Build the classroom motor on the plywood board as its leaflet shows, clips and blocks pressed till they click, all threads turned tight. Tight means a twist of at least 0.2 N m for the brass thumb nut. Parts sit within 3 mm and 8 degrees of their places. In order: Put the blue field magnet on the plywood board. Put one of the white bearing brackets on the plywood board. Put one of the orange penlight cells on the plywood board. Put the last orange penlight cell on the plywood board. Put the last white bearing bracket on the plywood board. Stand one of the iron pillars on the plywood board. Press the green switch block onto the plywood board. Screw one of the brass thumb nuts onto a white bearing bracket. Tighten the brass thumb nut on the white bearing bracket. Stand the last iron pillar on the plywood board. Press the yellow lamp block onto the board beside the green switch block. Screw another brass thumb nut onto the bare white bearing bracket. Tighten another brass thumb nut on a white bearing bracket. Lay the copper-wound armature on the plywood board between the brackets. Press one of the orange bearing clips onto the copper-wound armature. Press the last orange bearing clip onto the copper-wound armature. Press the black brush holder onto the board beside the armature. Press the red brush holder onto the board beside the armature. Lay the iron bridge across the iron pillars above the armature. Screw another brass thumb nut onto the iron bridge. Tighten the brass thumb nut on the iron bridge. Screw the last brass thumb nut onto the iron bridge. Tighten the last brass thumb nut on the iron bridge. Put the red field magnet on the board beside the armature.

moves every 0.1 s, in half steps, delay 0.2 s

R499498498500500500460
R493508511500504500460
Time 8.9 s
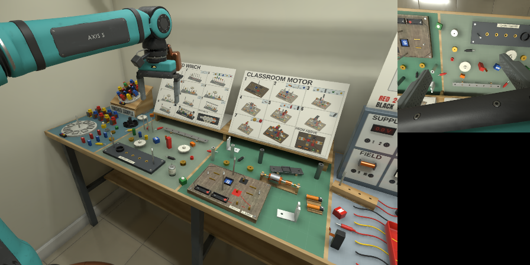C529 R469562421500600500403500524110

R487526528500512500460
R479546552500520500460
R472564569500528500477
R469574583500532500500
R465582590500534500500
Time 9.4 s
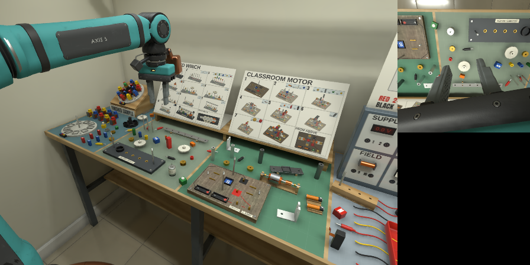C529 R467565425500600500404500529041

R464586592502536500500
R464586594502536499500
R464586594502536500500
R464586594502536500500
R464586594502536500500
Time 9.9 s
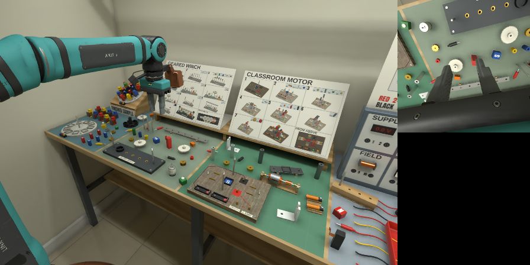C529 R460584445500600499416500554039

R464584594502536500500
R463588590500536500500
R466594586500536500500
R472596571500534500500
R478594556502530500500
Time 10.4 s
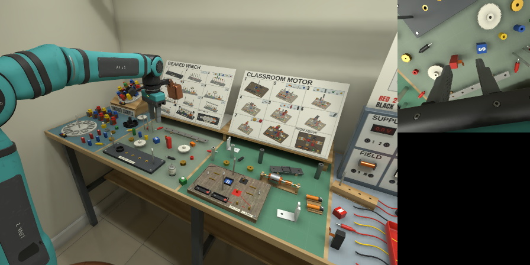C529 R453602464500600499432500574039

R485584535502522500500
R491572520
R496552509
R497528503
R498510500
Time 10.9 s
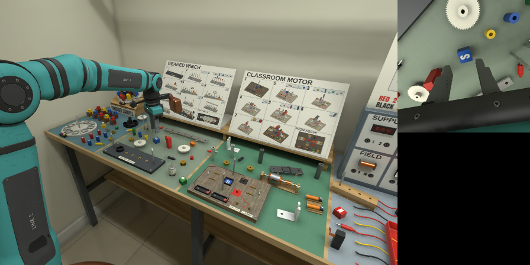C529 R450621474500600499446500584039

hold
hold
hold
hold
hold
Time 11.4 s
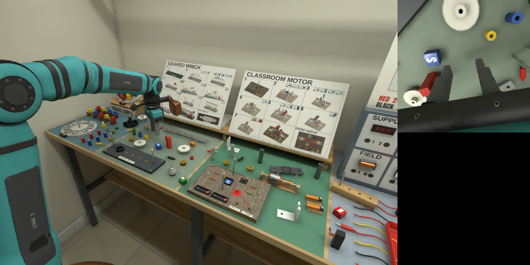C529 R449623475500600500446500584039

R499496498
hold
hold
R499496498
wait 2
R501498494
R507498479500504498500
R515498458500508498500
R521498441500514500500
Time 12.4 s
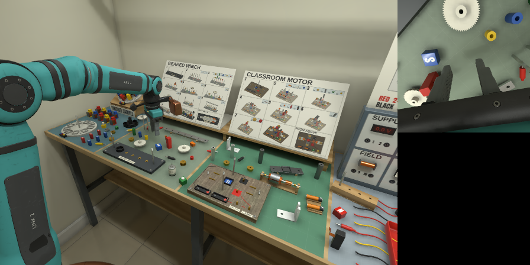C529 R449623474500600500446500584039

R523498432500514500500
R522500436500512500500
R520498445
R513498464
R507498481
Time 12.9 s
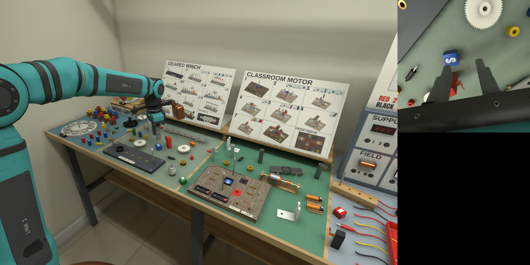C529 R453623464500600500453500588039

hold
hold
hold
R499512498
R499528498
R499542498
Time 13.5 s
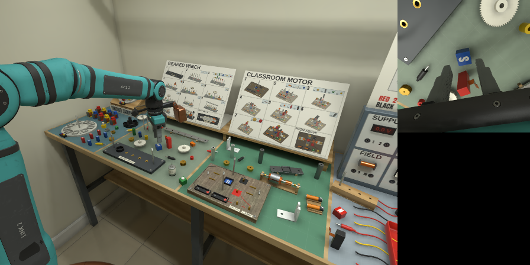C529 R455623460500600500454500589039

R499546498
R499544498
R499536498
R498522500
R498510500
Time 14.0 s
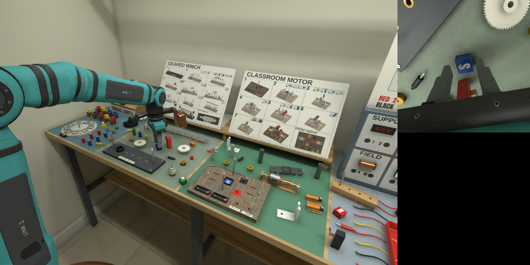C529 R455631459500600500454500589039

hold
hold
R500498498
hold
R500498498500502500461
hold
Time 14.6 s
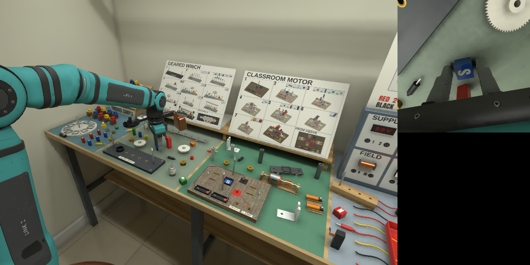C529 R455634459500600500454500589039

hold
hold
R498484500
R498456500
R500422498
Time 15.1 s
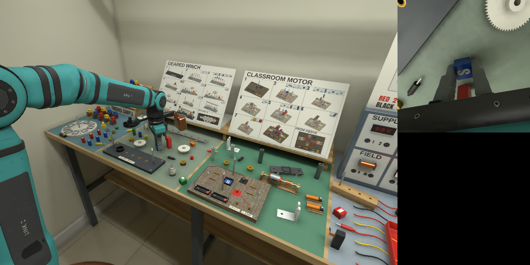C529 R455634459500600500454500589025

R504394493
R521386481500506500500
R545394462500518500500
R570418441500530500500
R591448424500536500500
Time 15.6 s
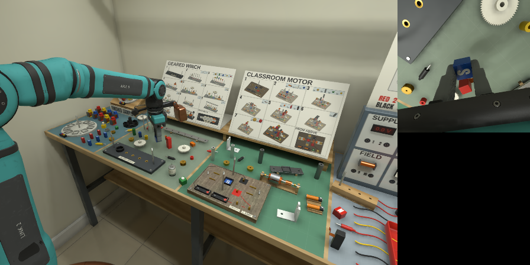C529 R456620459500600500455500589025

R602472416500540500500
R607488411498542500500
R607496409498542500500
R609498410499542498500
R609498410499542498500
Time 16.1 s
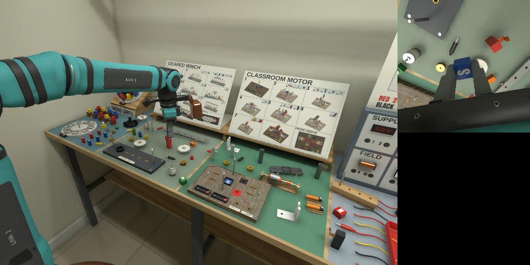C529 R474609444499600501478499598025

R609498410499542498500
R607498409499542498500
R607498409499542498500
R607500409499542498500
R609502410498542500500
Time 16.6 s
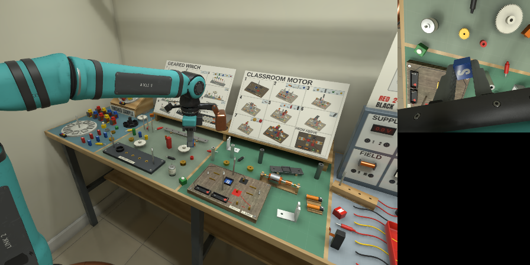C529 R496609426499600500508500600025

R607510411498542500500
R604524413498542500500
R592542422499538498500
R573564438499532498500
R548574456500522498500
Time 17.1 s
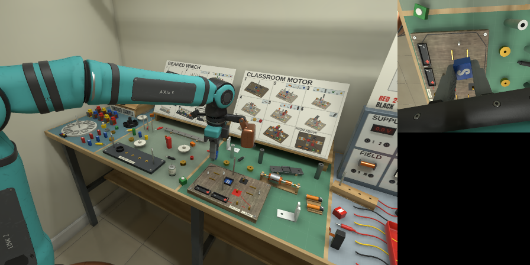C529 R518610408499600500537500593025

R527574476
R514556487
R503532495498502500500
hold
hold
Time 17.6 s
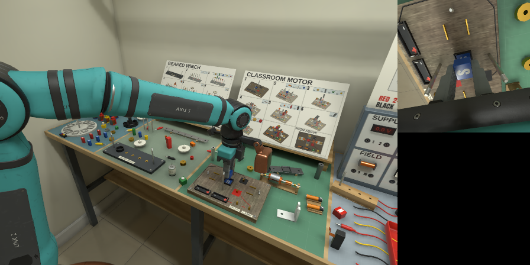C529 R528624399500600500551500586025

hold
hold
R499500498
R499504498
R499512498
R498516500
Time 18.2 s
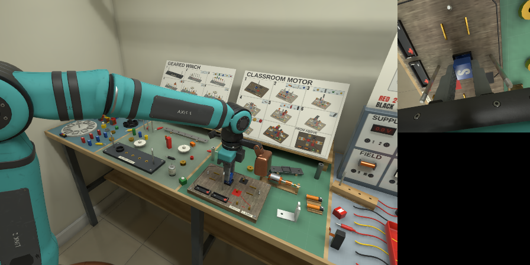C529 R529626399500600499551501586025

R498518500
R498514500
hold
hold
hold
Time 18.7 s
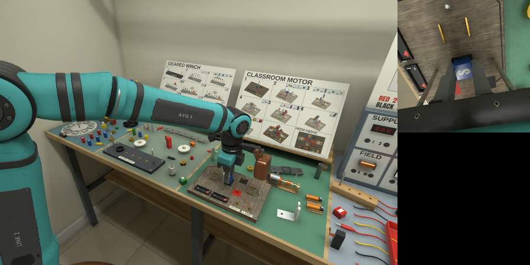C529 R529630399500600499551501586025

R499500498500500500520
hold
hold
hold
R498492500
R498470500
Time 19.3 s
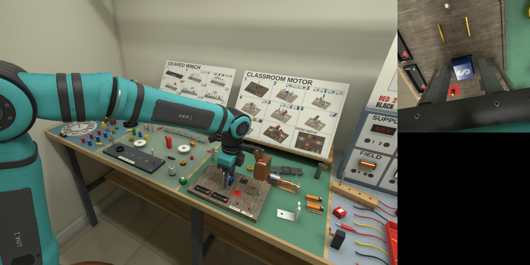C529 R529630399500600499551501586045

R499442498
R508412492500498498500
R523400481502496499500
R551414459500492500500
R577440439500490500500
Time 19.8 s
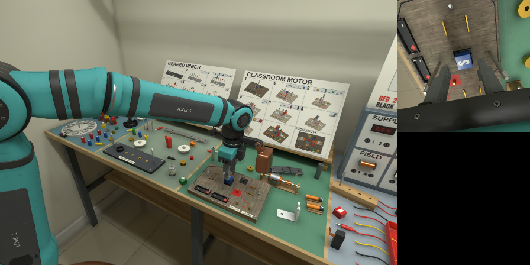C529 R530621398500600499551500586045

R597470425500488500500
R607486420500488500500
R609494418500486500500
R609496418500486500500
R609498418500486500500
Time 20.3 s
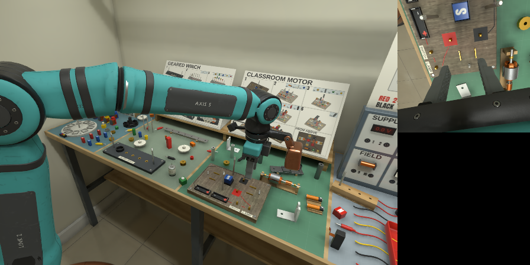C529 R547611386500600500544500590045

R607498420499488498500
R600502424499488498500
R587504431499490498500
R569514445500492500500
R551520459500494500500
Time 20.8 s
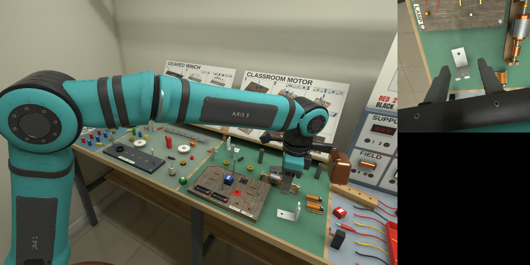C529 R569612370500600500535500594045

R531516477
hold
hold
R499498498
hold
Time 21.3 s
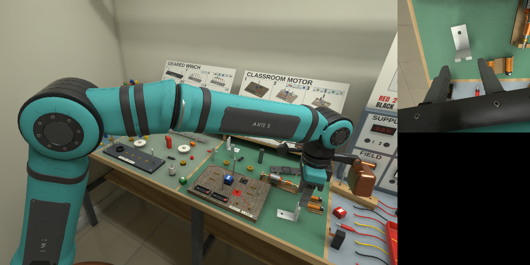C529 R578615363500600500532500595045

hold
R497512497500502500500
R497526497500504500500
R497546497
R496556499
R498554500
R496546499
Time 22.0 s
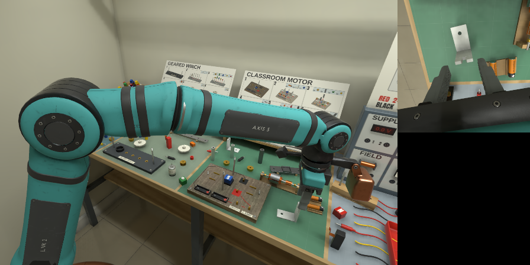C529 R578619363499600500534500594045

R499528498
hold
hold
R498498500
hold
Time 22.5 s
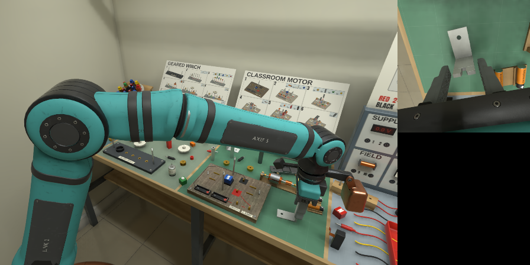C529 R578628363499600500534500594045

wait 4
R496496499
hold
hold
R498496500500500498460
R498498500500500498460
R498496500500500500461
hold
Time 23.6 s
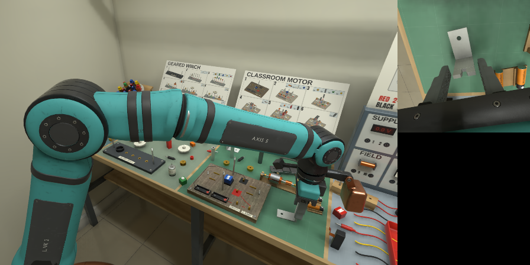C529 R577628363500600500534500594039

R499484498
R499458498
R496424499
R491396502
R476388515500502498500
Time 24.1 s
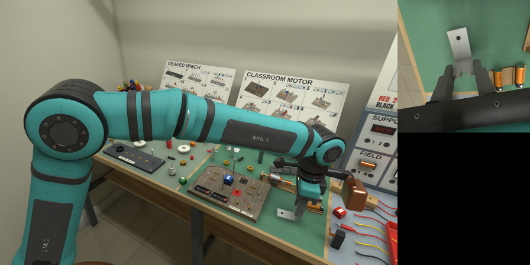C529 R577626363500600500534500594031

R451394531500506500500
R425418551500508500500
R405446565500508500500
R393472572500508500500
R386488576500510500500
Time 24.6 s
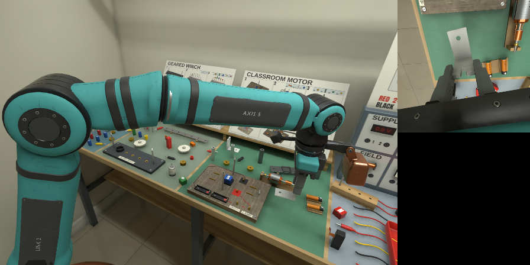C529 R571606367500600500536500593031

R386494576502510500500
R386496576502510500500
R386496576502510500500
R385498578500510502500
R388504577500510502500
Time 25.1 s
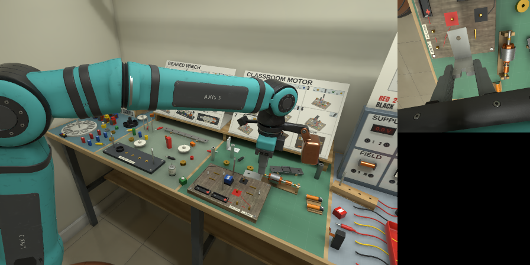C529 R549603383501600500542500591031

R388514575501510502500
R400530568502508500500
R418550556502508500500
R443562539
R464566522
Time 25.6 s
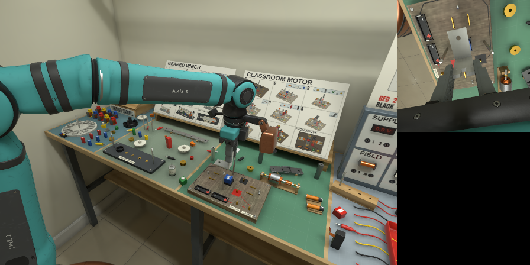C529 R527605399500600499549500587031

R481552510
R491530502
hold
hold
hold
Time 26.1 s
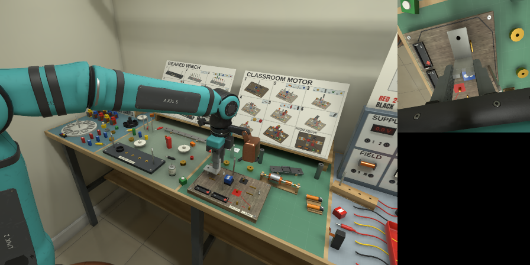C529 R519617404500600500551500586031

R498500500
R498504501
R498512501
R498518500
R499522498
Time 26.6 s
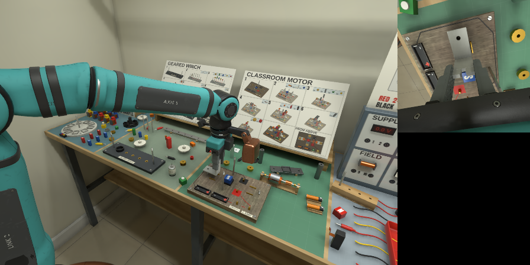C529 R519618405500600500551500586031

R499524498
R498522500
R498518500
hold
R497500497
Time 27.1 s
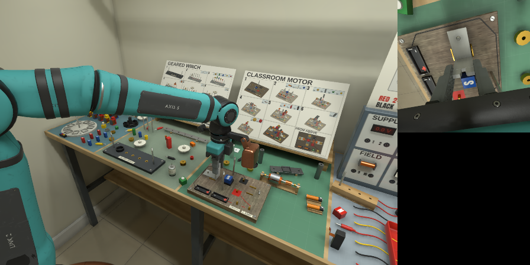C529 R519623405500600500551500586031

hold
hold
R498500500498498500510
R498500500498498500508
hold
R497496497500500500500
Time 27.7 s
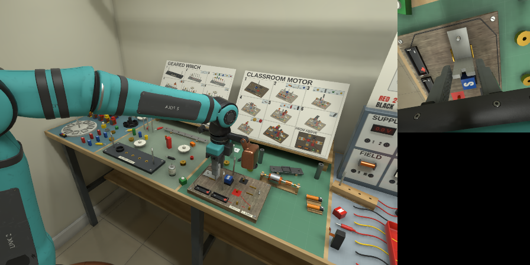C529 R519624405500600500550500586040

R499480498
R499454498
R515428491
R540410481500498500500
R570418468500496500500
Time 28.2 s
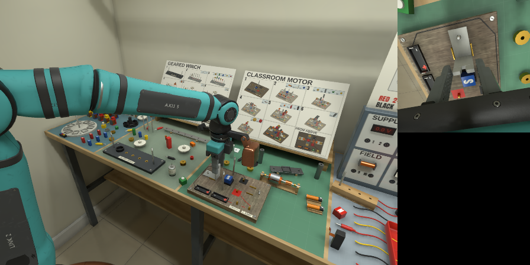C529 R520620405500600500550500587039

R598440457
R616466449500494500500
R628484443500494500500
R630492442500494500500
R630496442500494500500
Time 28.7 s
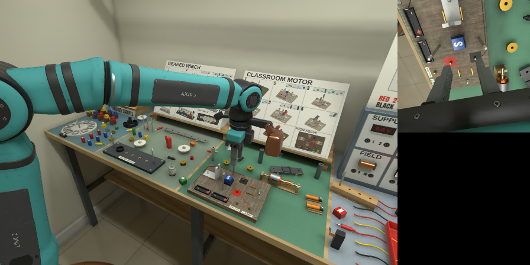C529 R537607397500600500548500588039

R630498442500494498500
R630498442499494498500
R631498440499494498500
R631498440499494498500
R628508442500494500500
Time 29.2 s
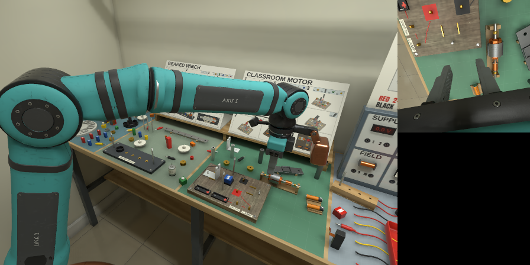C529 R564607386500600500544500590039

R625520445500494500500
R612540450500494500500
R591560459500494498500
R561572470
R535570482
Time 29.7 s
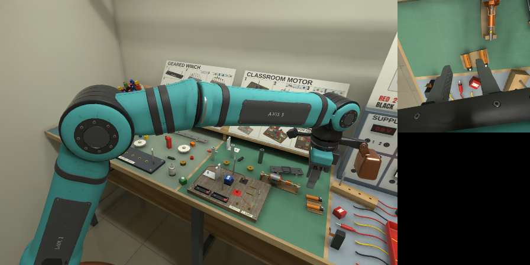C529 R590611374499600500540500592039

R515556491
hold
R499512498
hold
hold
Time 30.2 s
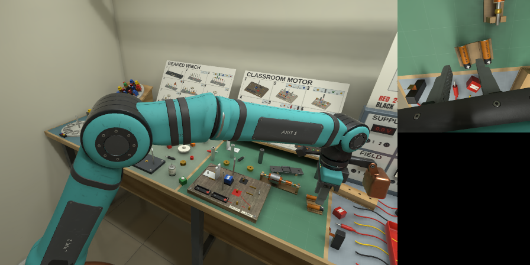C529 R596623371500600500539500592039

hold
R500516502500496500482
R501532504500494500500
R501546504
R500544502
R498536500
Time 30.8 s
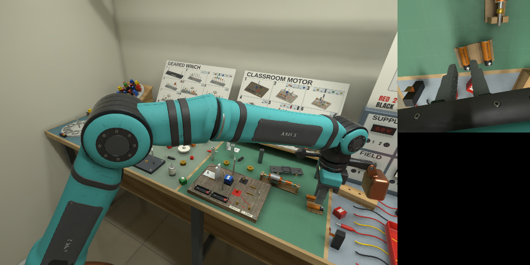C529 R596626372500600500537500593021

R497528497
R499516498
hold
hold
hold
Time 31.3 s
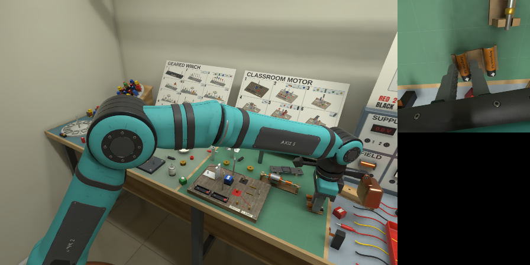C529 R596634372500600500536500593021

R496496499500500500479
hold
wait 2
R498492500
R498470500
R498440500
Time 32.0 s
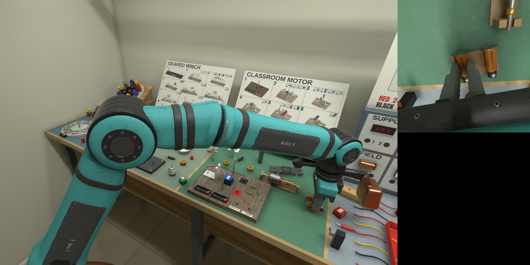C529 R596634372500600500536500593013

R492406500
R484384500
R457382506500502500500
R429392511500504500500
R399418516500506500500
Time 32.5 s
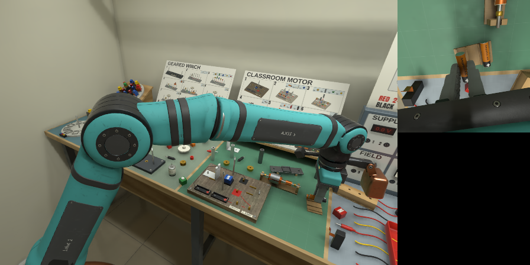C529 R595622372500600500536500593013

R378444519500506500500
R367470520500506500500
R362484523500506500500
R361492521500508500500
R358496522
